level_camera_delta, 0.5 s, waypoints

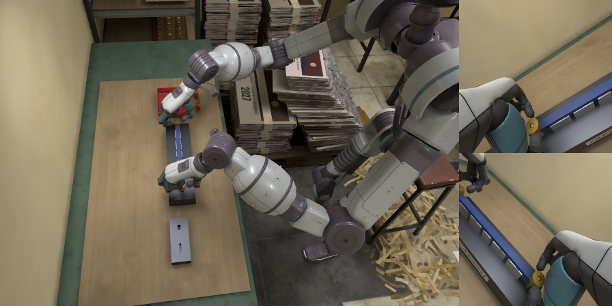R -137 1042 923, -1 100 1, -90 -1 -44, 19, tips 24 30 133, 26 86 135, 9 54 92. L -98 1043 637, -1 100 1, 99 0 15, 19, tips 24 -31 133, 25 -86 135, 9 -55 92. Camera 1126, 5 80 60, 100 -6 0

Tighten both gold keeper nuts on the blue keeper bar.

R498499499498423500492t500503500i501492500m500500500 L502499499499422500495t500498501i501508500m500500501
